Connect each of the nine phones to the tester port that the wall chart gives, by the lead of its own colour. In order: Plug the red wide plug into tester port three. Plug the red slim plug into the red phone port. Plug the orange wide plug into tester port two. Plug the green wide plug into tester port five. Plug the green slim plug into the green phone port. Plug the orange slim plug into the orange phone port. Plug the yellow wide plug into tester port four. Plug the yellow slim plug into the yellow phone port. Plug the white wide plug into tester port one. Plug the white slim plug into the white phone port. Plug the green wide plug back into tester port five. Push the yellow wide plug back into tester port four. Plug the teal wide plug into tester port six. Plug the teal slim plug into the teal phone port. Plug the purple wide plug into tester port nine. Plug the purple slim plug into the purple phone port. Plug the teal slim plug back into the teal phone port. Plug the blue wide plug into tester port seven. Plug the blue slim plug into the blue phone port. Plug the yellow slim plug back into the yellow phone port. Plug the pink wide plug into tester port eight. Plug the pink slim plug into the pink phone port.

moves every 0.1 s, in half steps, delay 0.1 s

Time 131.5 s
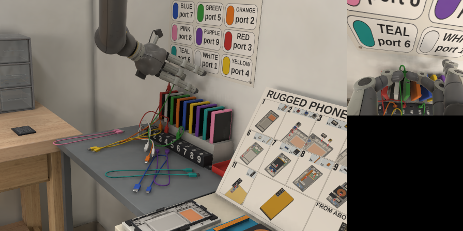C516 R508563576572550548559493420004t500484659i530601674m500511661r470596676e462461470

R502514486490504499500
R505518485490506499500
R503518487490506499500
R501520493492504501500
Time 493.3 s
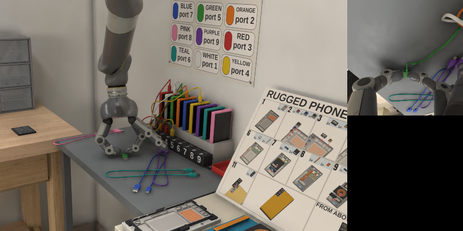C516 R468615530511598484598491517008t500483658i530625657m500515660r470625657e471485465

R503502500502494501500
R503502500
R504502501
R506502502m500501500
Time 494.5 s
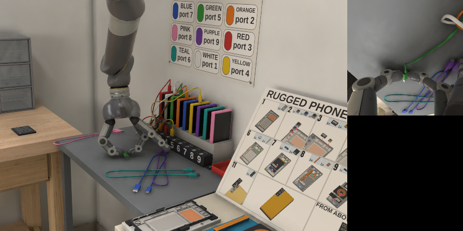C516 R470615531511598485597492521009t500483658i530625657m500515660r470625657e472487464

R503494500504504501500
R504494498504504501500
R503496497504506501500
R501496496505506504500
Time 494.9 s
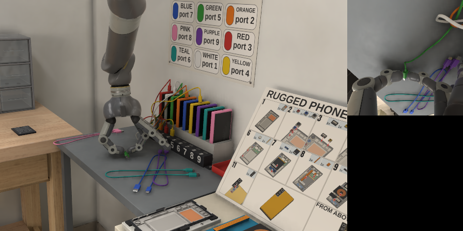C516 R470614530511599488598492518008t500483658i530625657m500514660r470625657e472485462

R500498497503502503500
hold
R500500500
hold
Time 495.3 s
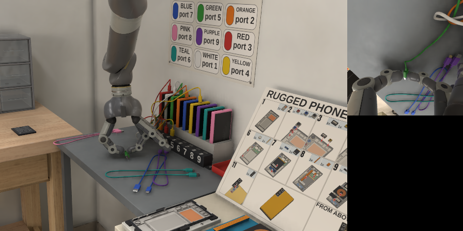C516 R470613530509599489598493517008t500483658i530625657m500514660r470625657e473485459

hold
hold
hold
hold
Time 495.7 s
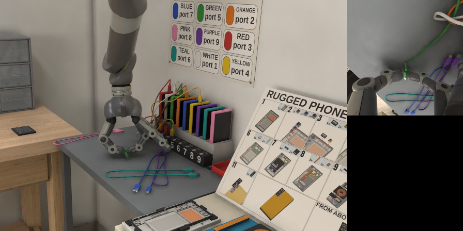C516 R470613530509599489598493517008t500483658i530625657m500514660r470625657e473485459

hold
hold
hold
hold
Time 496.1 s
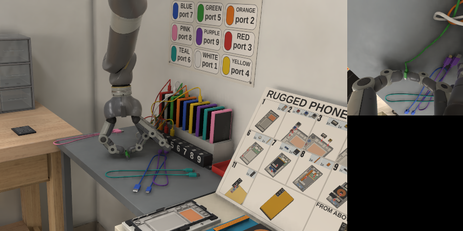C516 R470613530509599489598493517008t500483658i530625657m500514660r470625657e473485459

hold
hold
R496500499
R491500498500498500500
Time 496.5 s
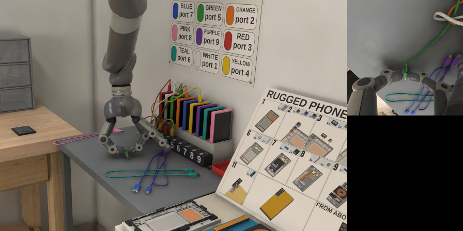C516 R470613530509599489598493517008t500483658i530625657m500514660r470625657e473485459

R491500498
R493500496500498500500
R493502499
R493502499
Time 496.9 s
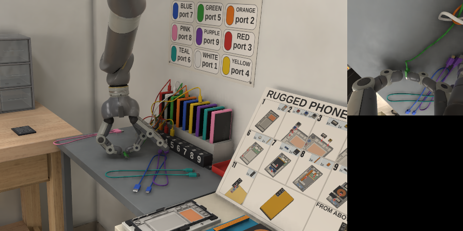C516 R468613529509599489598493518008t500483658i530625657m500514660r470625657e473485459

R494504498
R496504499
R497506500
R500506500
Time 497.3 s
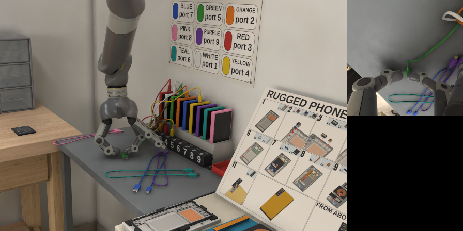C516 R467614529509599489598493518008t500483658i530625657m500514660r470625657e473485460

hold
Rm500501501
hold
hold
R502500501500494500500m500502501
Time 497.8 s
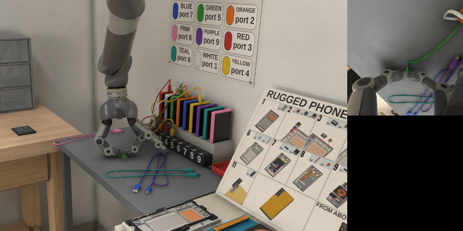C516 R467615529509599489598493518007t500483658i530625657m500514660r470625657e473485460

R504502501500488500500
R504502501500486500500
R506502502500488500500
R506502502m500502502
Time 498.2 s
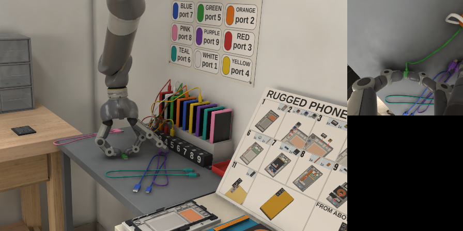C516 R468615529510599490596493525008t500483658i530625657m500514659r470625657e473486459

R506502502500498500500
R504504501
R504504501
hold
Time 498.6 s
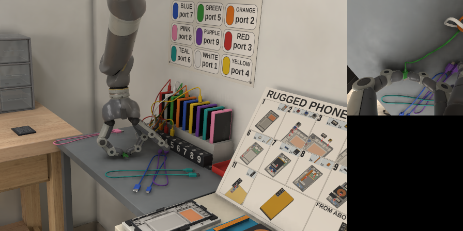C516 R469615530511599490596493528008t500483658i530625657m500515660r470625657e473486459

hold
Rm500499499
hold
Rt500496500m500503499
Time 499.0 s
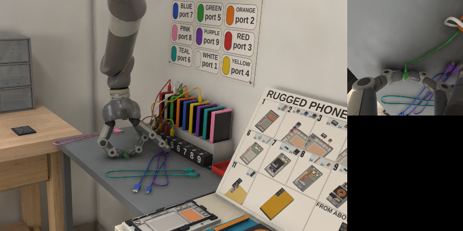C516 R470615530510599490596493528009t500483658i530625657m500516661r470625657e473486459

R493492496t500488502m500511499e502498491
R488486492t500489500
R491490495m500507500
R497496500t500497499m500502500
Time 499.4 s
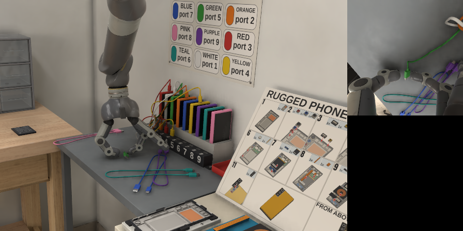C516 R468614529510599490596493528025t500475659i530625657m500524660r470625657e473486458

hold
hold
hold
hold
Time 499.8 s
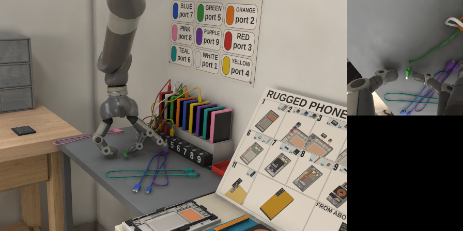C516 R468613529510599490596493528030t500472657i530625657m500526660r470625657e473485458

hold
hold
hold
hold
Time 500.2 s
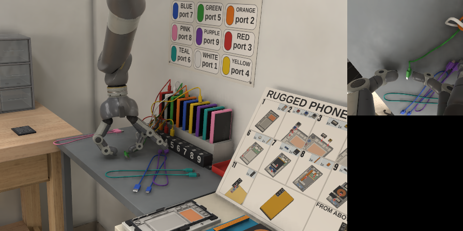C516 R468613529510599490596493528030t500472658i530625657m500526660r470625657e473485458

hold
hold
hold
hold
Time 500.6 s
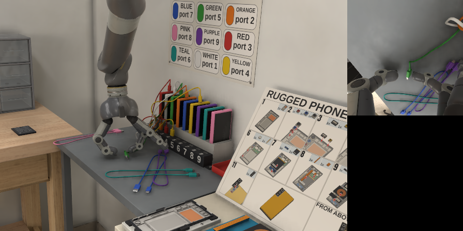C516 R468613529510599490596493528030t500472658i530625657m500526660r470625657e473485458

hold
hold
hold
hold
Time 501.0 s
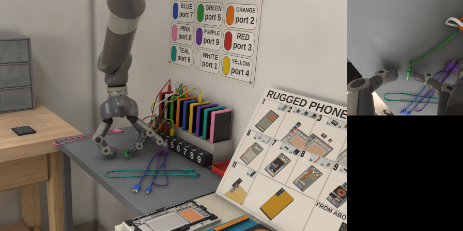C516 R468613529510599490596493528030t500472658i530625657m500526660r470625657e473485458

hold
hold
hold
hold
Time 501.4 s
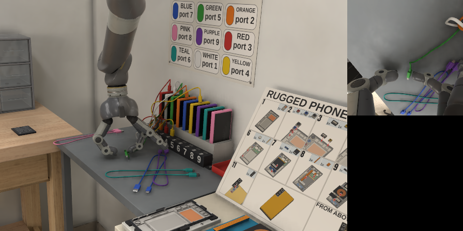C516 R468613529510599490596493528030t500472658i530625657m500526660r470625657e473485458

hold
hold
hold
hold
